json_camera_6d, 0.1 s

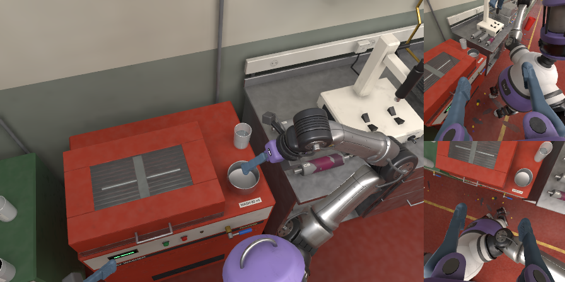R 136 61 834, -31 40 86, 91 -13 39, 100. L -179 290 672, 69 -18 70, 72 26 -64, 100. Camera 1314, 2 -56 -83
{"right": {"position": [0.136, 0.061, 0.834], "rotation": [-0.269, -0.908, 0.321, 0.911, -0.131, 0.392], "gripper": 0.100}, "left": {"position": [-0.179, 0.290, 0.672], "rotation": [0.070, -0.949, -0.308, 0.720, 0.262, -0.643], "gripper": 0.100}}

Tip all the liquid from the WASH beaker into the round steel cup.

{"right": {"position": [0.118, 0.044, 0.843], "rotation": [-0.405, -0.874, 0.268, 0.834, -0.234, 0.500], "gripper": 0.100}, "left": {"position": [-0.179, 0.290, 0.672], "rotation": [0.070, -0.949, -0.307, 0.719, 0.261, -0.644], "gripper": 0.100}}
